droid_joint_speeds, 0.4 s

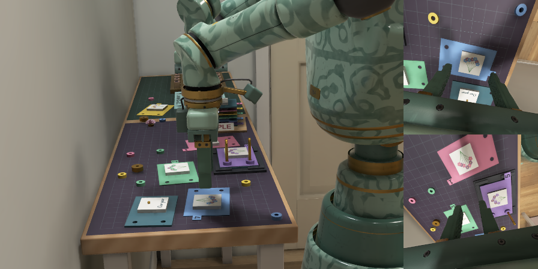R joints 64 15 -69 106 105 -125 46, 407 4 108, 3 13 -99, -98 19 0, 30. L joints 94 54 -109 107 104 -82 66, 450 272 60, 0 -1 -100, 22 98 -1, 66. Torso joints 320. Base. Camera 589 1147 406, -15 -94 -30, -98 17 -5

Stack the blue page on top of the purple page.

[-0.07, 0.58, 0.22, 0.18, 0.18, -0.07, -0.30, 0.73, 0.00, 0.00, 0.00, 0.00, 0.00, 0.00, 0.00, 0.40, -0.001, 0.000, 0.000, 0.000]
